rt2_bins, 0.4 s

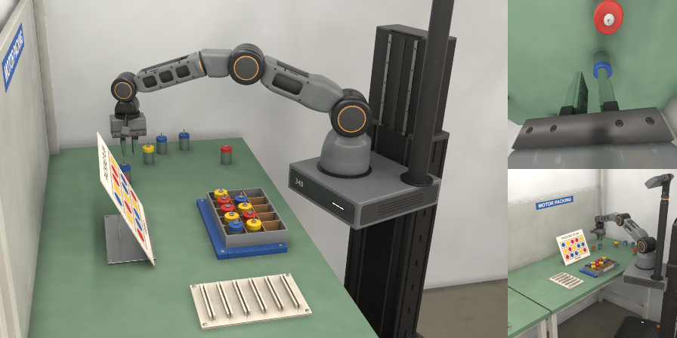R 569 -349 114, -1 -1 -100, 96 -26 -1, 18. Base. Camera 1177 1202 770, -51 -76 -40, -84 54 3

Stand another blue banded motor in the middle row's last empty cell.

0 135 114 118 129 128 149 206 128 128 128
